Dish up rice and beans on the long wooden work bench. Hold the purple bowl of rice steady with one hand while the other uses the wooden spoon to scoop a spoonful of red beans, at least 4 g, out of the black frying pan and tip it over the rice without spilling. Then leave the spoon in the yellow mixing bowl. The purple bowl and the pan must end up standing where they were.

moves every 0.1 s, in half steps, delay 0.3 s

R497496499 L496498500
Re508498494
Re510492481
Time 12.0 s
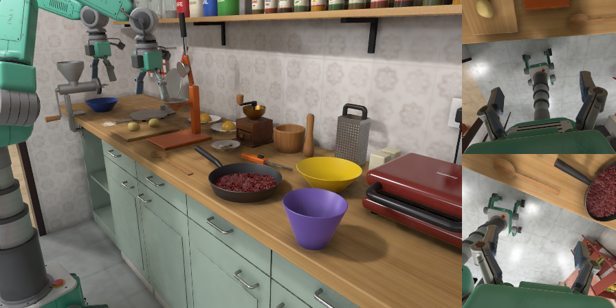C520 R436551526500600500573500432116e358463519 L380546588500600500573500432116e298471601

L497496499
hold
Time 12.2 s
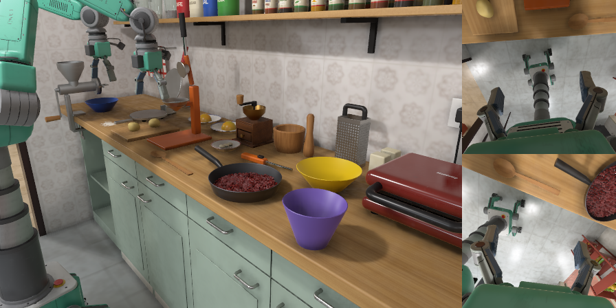C520 R436551526500600500573500432116e358463519 L379546588500600500573500432116e298471601

hold
hold
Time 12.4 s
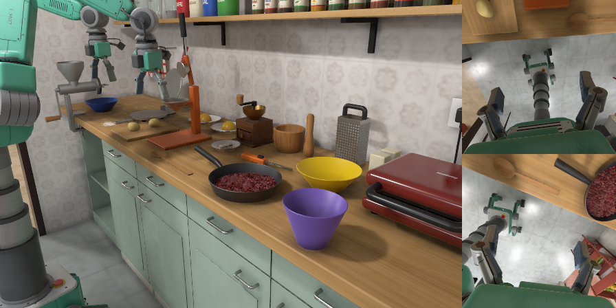C520 R437551526500600500573500432116e359462517 L379546588500600500573500432116e298471601

hold
B500497499
B501491497
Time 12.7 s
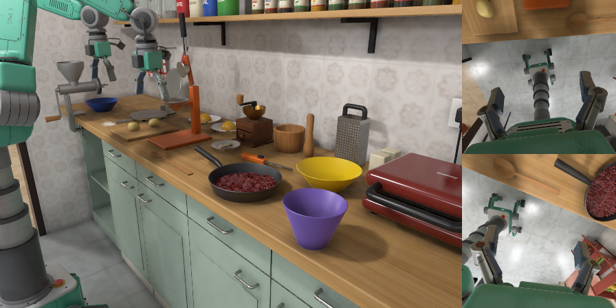C520 R437551526500600500573500432116e359462516 L380546588500600500573500432116e298471601

R497498499 B502484494
B502477492
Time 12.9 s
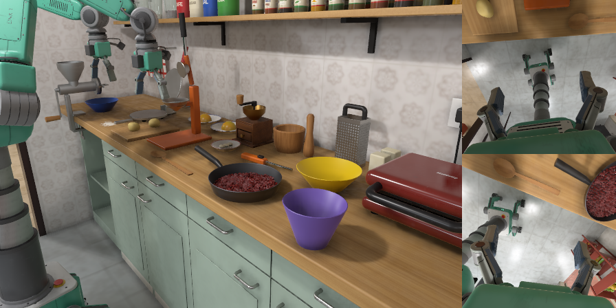C520 R437551526500600500573500432116e359462516 L380546588500600500573500432116e298471601

B503470489
B503465487
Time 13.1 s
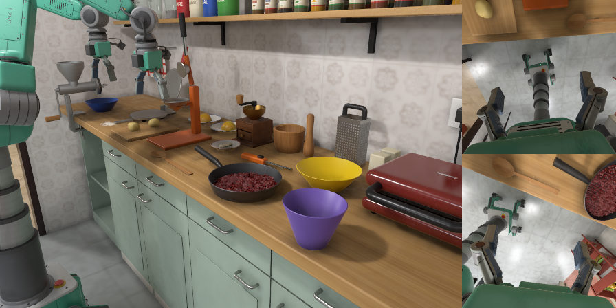C520 R437550525500600500573500431116e360462515 L380546587500600500573500431116e299471600

B504460485
B504455484
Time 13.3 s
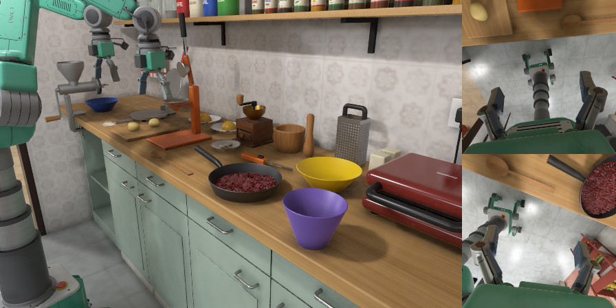C520 R441550520500600500572500430116e363462512 L385546583500600500572500430116e304471597

B504449482
B504445480
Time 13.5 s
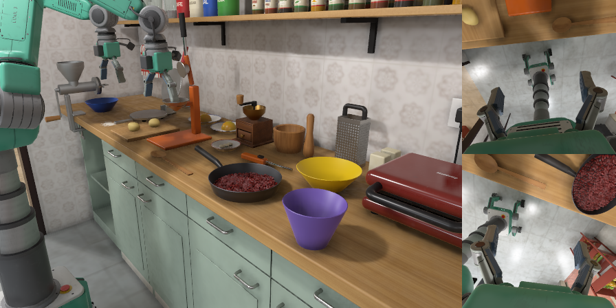C520 R448551512500600500570500429116e369462506 L393546576500600500570500429116e311471592

B505441478
B506436476
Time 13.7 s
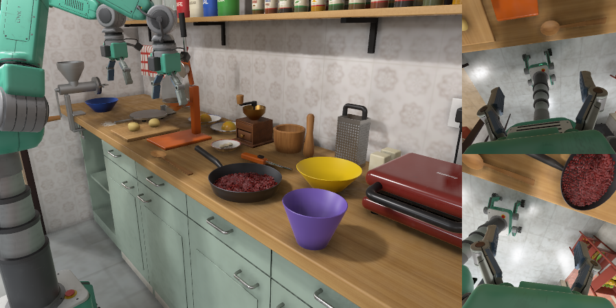C520 R455551502500600500569500427116e376462499 L402546567500600500568500427116e320471586

B505432475
B505430474
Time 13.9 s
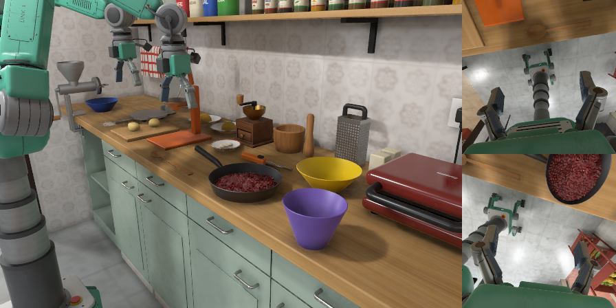C520 R463551490500600500566500425116e384462490 L412546557500600500566500425116e330471579

B506428473
B506426473
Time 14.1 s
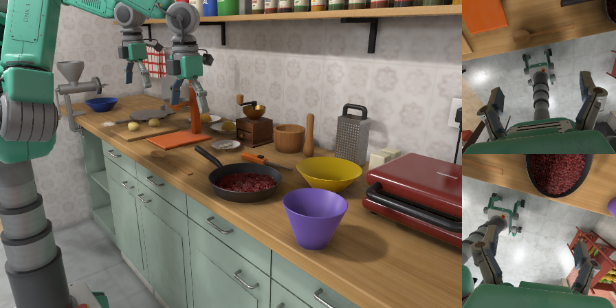C520 R473550476500600500564500423116e393462479 L424546545500600500564500423116e342471570

B506424472
B506424472
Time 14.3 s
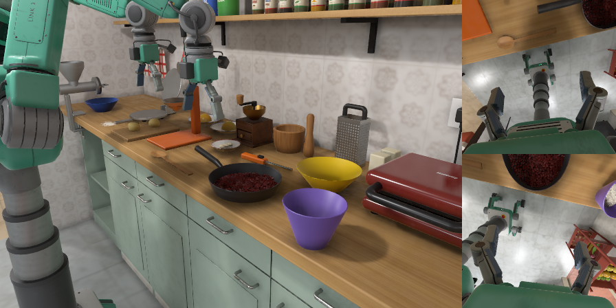C520 R480551464500600500561500421116e402462466 L433546534500600500561500421116e355471559

B506423472
B506423472
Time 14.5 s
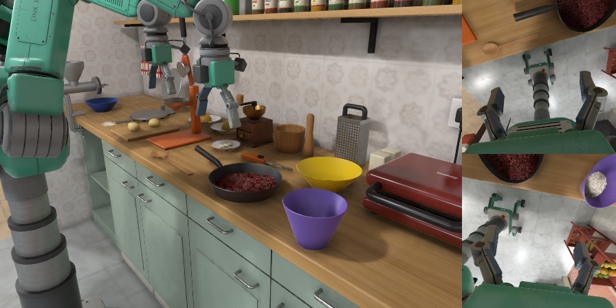C520 R492551443500600500557500418116e412462453 L449546516500600500557500418116e368471547

B506424472
B506426472
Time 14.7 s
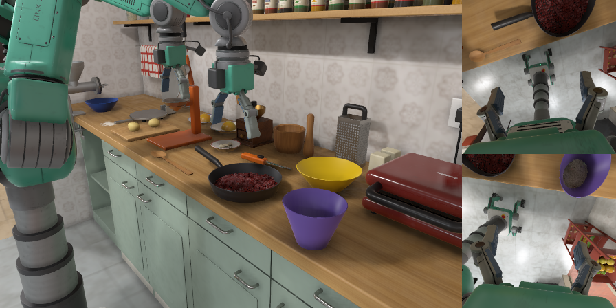C520 R501551425500600500554500416116e421462438 L461546499500600500554500416116e382471535

B505428473
B505431475
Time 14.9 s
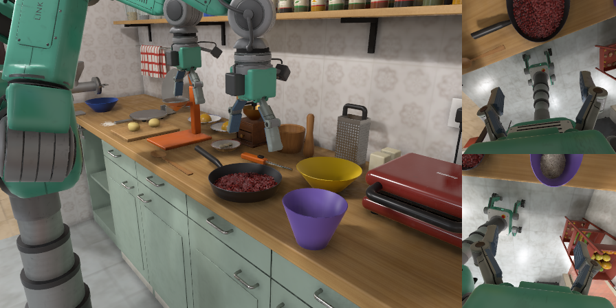C520 R509551407500600500551500414116e430462423 L472546483500600500550500414116e394471521

B505433476
B505437477
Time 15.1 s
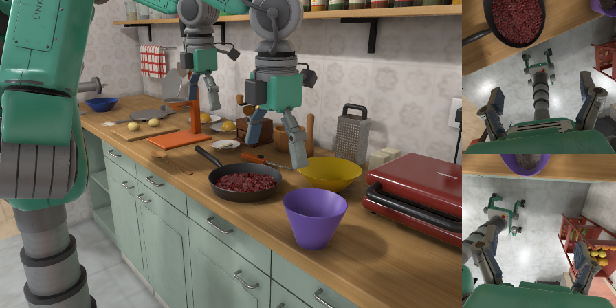C520 R517551389500600500547500412116e438462409 L483546466500600500547500412116e406471508

B505441478
B505445479
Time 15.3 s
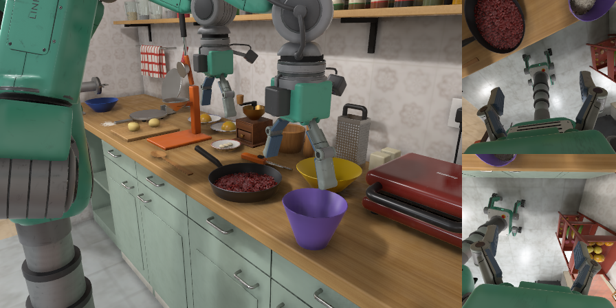C520 R521551376500600500545501410116e445462394 L489546454500600500544500410116e417471495

B504449481
B504455484
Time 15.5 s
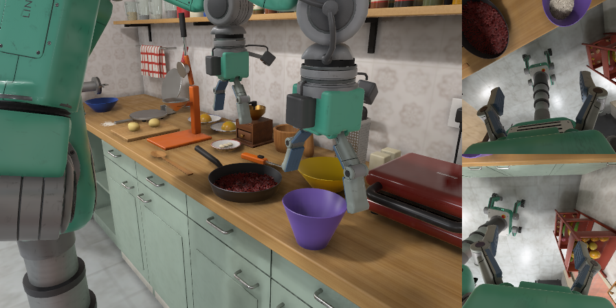C520 R527551357500600500541500409116e451462381 L499546436500600500541500409116e426471483

B504461486
B503467487
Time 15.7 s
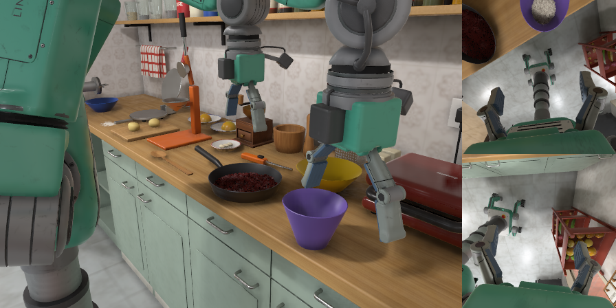C520 R531551343500600500538500408116e455462370 L505546423500600500538500407116e434471472

B502472489
B502478492
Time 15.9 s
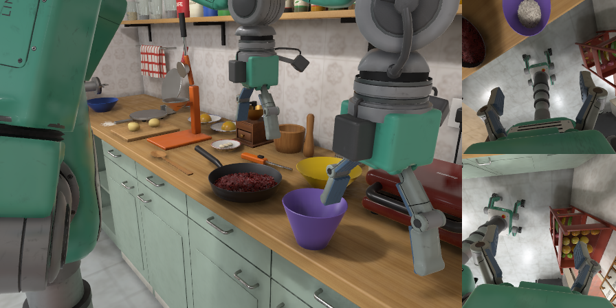C520 R534551332500600501536501407116e459462360 L510546412500600500536501407116e440471462

B502485495
B501491497
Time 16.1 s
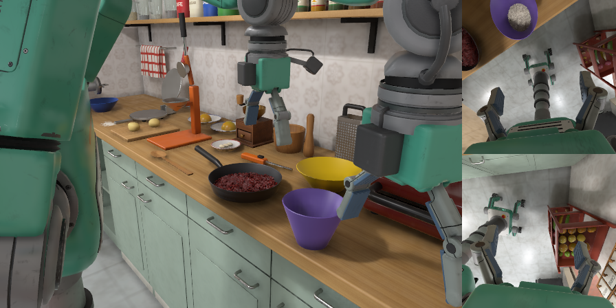C520 R536551324500600500534500406116e461462353 L513546405500600500534500406116e445471456

hold
hold
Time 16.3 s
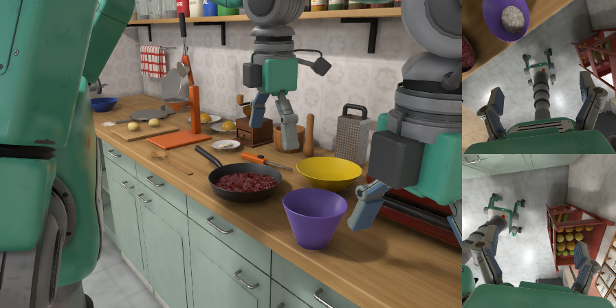C520 R537551320500600500533500406116e463462348 L515546401500600500533500406116e448471451

hold
hold
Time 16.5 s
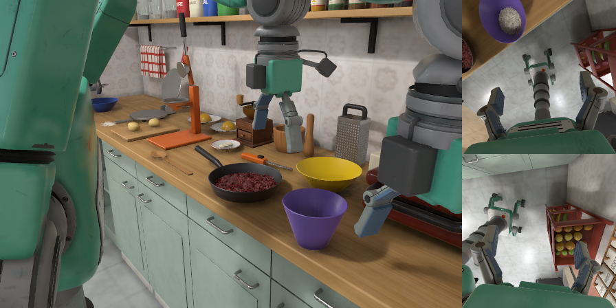C520 R538551317500600500533500406116e464462346 L516546398500600500533500406116e449471449

hold
hold
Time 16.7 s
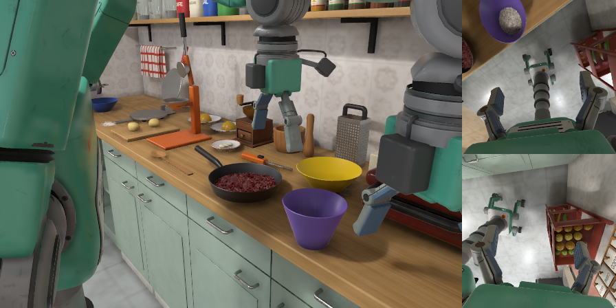C520 R537551318500600500533500406116e464462346 L516546399500600500533500406116e449471449

R499500507500500500460 L493500508500496500460
R501500520503498501460 L486504525502492499460
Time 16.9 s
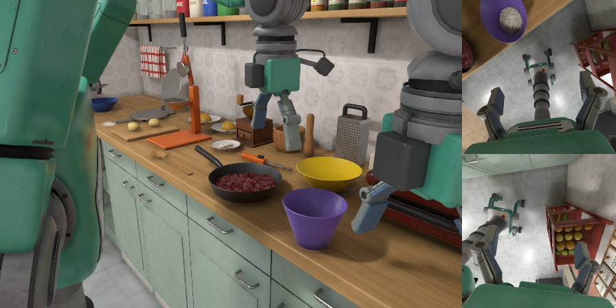C520 R537551318500600500533500406116e464462345 L516546399500600500533500406116e449471449

R504504538503498501460 L476508549502484499460
R507506553505496502460 L468512567502478499460
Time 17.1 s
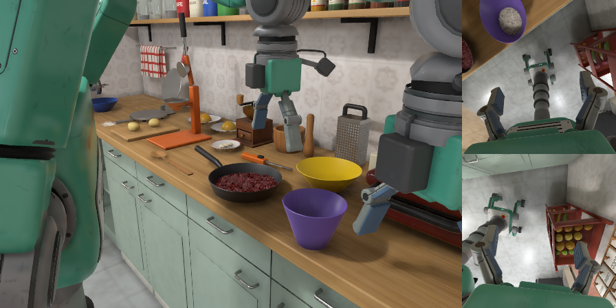C520 R537551317500600500533500406116e464462345 L516546399500600500533500406116e449471448

R511510567506496503460 L460518587502472499460
R512512578508494502460e519502492 L455522599504468498464e457478543
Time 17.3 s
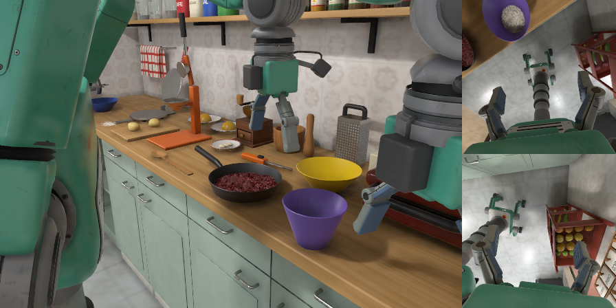C520 R538551320499600501534501406108e464462345 L514547401500600501536501407104e448470449

R514514583508494502460e520502491 L452522602504464498500e455480544
R514512581509494504460e525502487 L452522602504464500500
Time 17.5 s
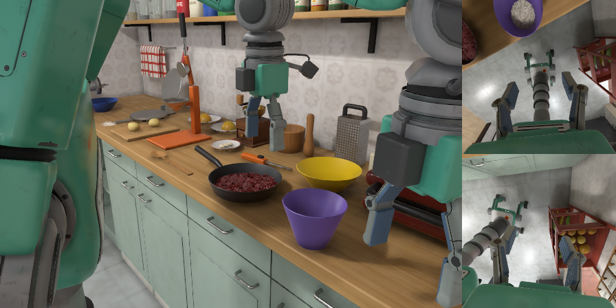C520 R539553326498600503535503406076e465463347 L511549409500600501545501410076e444468452

R515514580509494504469e529504487 L451522600504464500500
R515514580511494503500e531506490 L453524600504464500500
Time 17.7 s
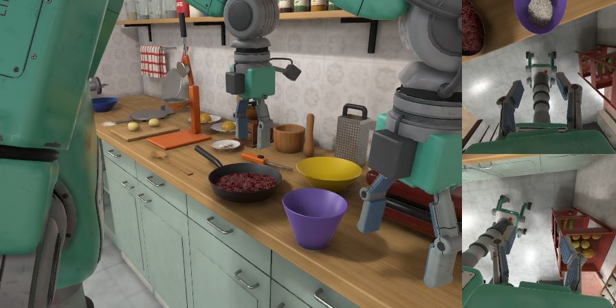C520 R541554334497600506537506407073e466463347 L506552420501600502555502417046e439465457

R515514580510494502500e535506488 L453522600504464500500
R515514580508494502500e536510492 L452522602504466500500
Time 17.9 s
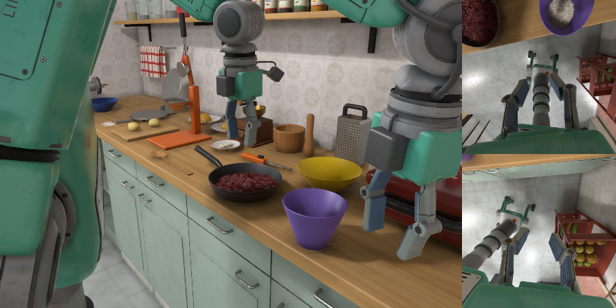C520 R542556342495600508539509408036e468463346 L501554430501600504566502425040e434463461

R515514580508494502500 L452522602506466499500
R514514581509496504500 L452524602506464499500
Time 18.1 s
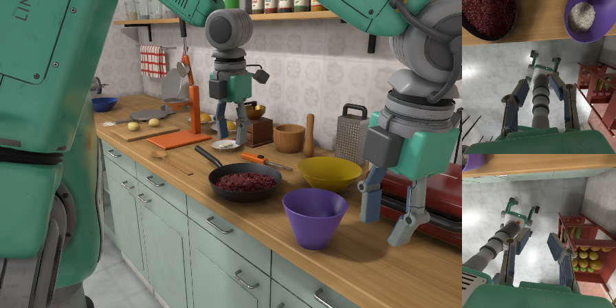C520 R544558351494599511540513409034e471464345 L496557440500600505575503434040e428461465

R514512581511496503500e541518501 L453524600506464499500
R515514580511494503500e546520496 L453522600504464498500e473498526
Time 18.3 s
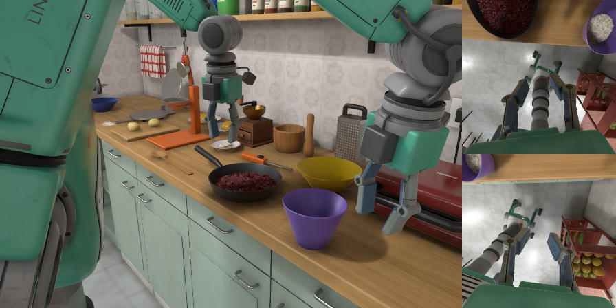C520 R545559357493599513542515410034e475465344 L493559448500600506581503441040e424460468

R516514577508494502500e544524506 L454522601504466500500e473506548
R514514578508494502500e538530521 L452522602506466499500e471518579
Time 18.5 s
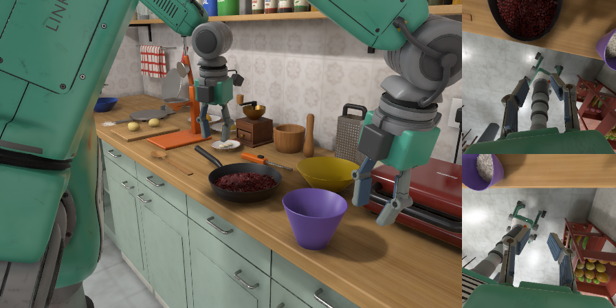C520 R547561366491598516543518412034e478467346 L488562459499600507588504452040e419459470

R514514581508494502500e536532526 L452524602506464499500e464532607
R514514581511494503500 L453524600506464499500e454550631
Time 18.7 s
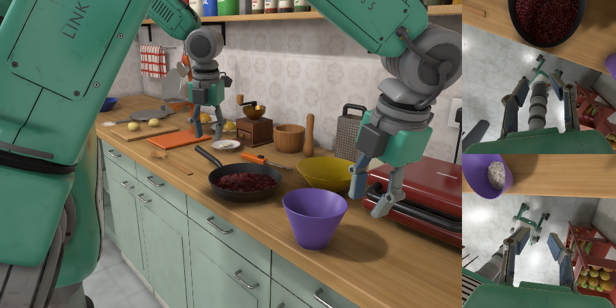C520 R549563376488597520545523414034e482468346 L482565472499600508594504467040e416459472

R513514577511494503500e544534511 L456522596504466500500e446574646
R514514569508496502500e546534505 L458520592504470500500e436604656
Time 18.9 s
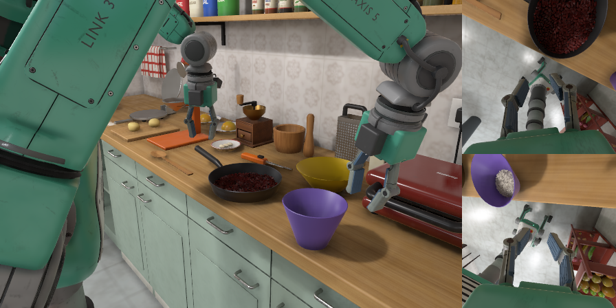C520 R551565384487597522547525415034e486471348 L477568482498599510598504479040e412461480

R511516560507496501500 L461518589506470499500e429634657
R505524552505496502500 L462518586506470499500e429662644
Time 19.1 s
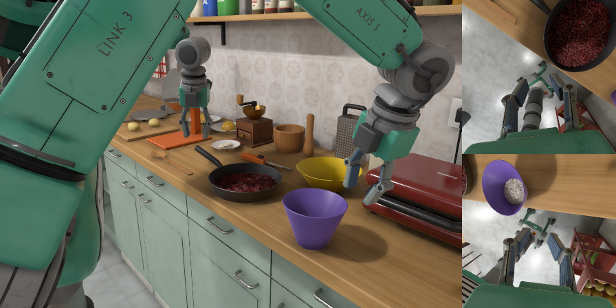C520 R552567393485596524548529417034e489474350 L472571492497599511600504492040e406465493

R500530543505498502500 L462518586506468499500e433682621
R499534532 L460518587506468499500e435696595
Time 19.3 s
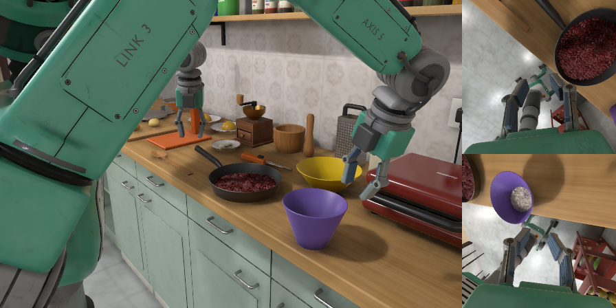C520 R554568401483595526549531419034e494478351 L467573502496599511600504502040e399475509

R498532522 L459518590507468501500e443698568
R495528512 L458524592507466501500e458690540
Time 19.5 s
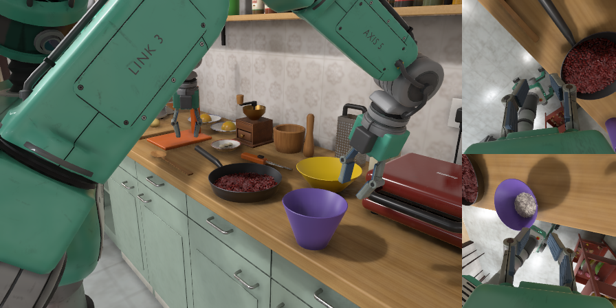C520 R554571406482594527550533420034e497481353 L463575511495599511599503513040e390492525

R495518503502498499500e515514499 L456532591507464501500
R496508497 L458546583505466502500e469632501
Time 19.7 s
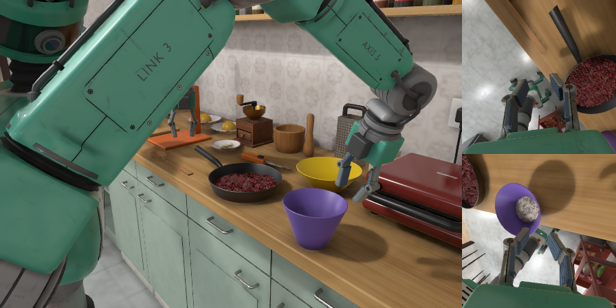C520 R554574409482594528550534420034e498484355 L460577517495599512598503521040e382512535

L462558574505468502500e470588491
L467572562505472502500e468552487
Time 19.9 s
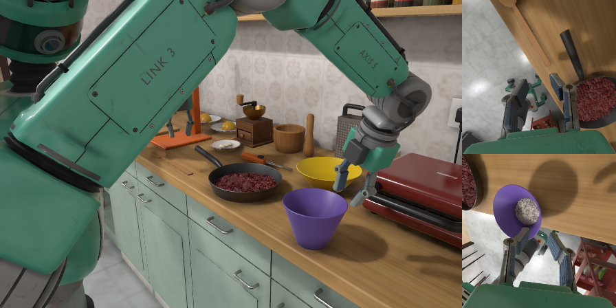C520 R554578411482594528550534420034e499485357 L456580527494599512595502532040e377533540

L474578550507476501500e474530489
L483572536504482500500e477516492
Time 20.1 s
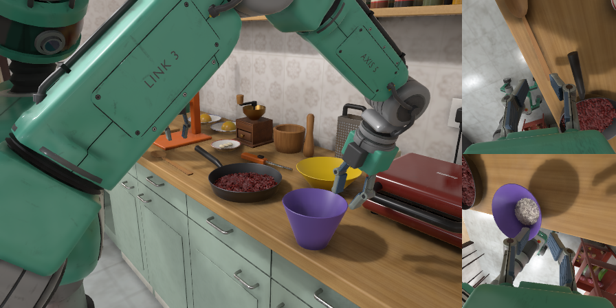C520 R553579411482594529551534421034e501486355 L451587537492599512589501546040e374549540

L485560524504486500500
L492538511
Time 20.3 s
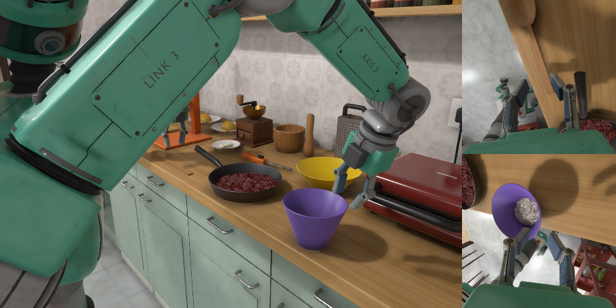C520 R553579411482594529551534421034e501486355 L448595543491599513584501555040e370555538

L495520503
L497506499
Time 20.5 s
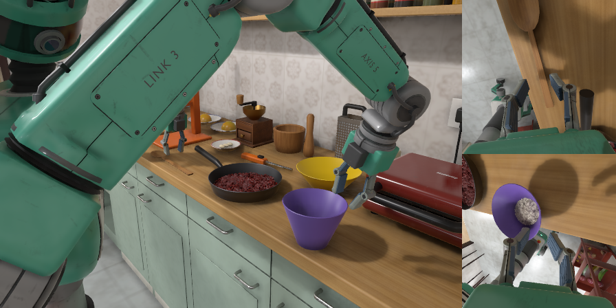C520 R553579411482594529551534421034e501486355 L446603547490599513580501560040e368558537

hold
L499496498
